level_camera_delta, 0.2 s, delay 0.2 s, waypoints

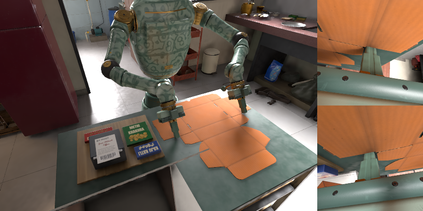R 68 576 530, 25 80 -54, 91 0 42, 0. L 426 576 691, 26 80 -54, 90 0 43, 0. Base. Camera 1412, -1 61 79, 100 2 0

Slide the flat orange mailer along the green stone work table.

R491504526507500504500 L493504524507501503500 B500500500
